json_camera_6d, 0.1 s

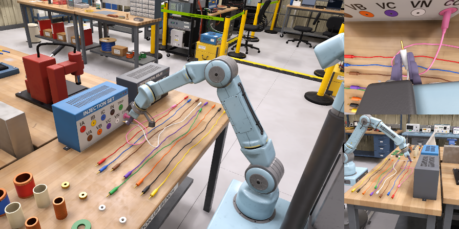R -197 35 1180, -53 65 55, 31 -45 84, 11. Camera 1596, 6 -87 -50
{"arm": {"position": [-0.197, 0.035, 1.180], "rotation": [-0.791, -0.611, -0.039, 0.308, -0.453, 0.836], "gripper": 0.011}}

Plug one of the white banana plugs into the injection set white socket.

{"arm": {"position": [-0.211, 0.038, 1.219], "rotation": [-0.732, -0.676, 0.083, 0.471, -0.413, 0.779], "gripper": 0.000}}
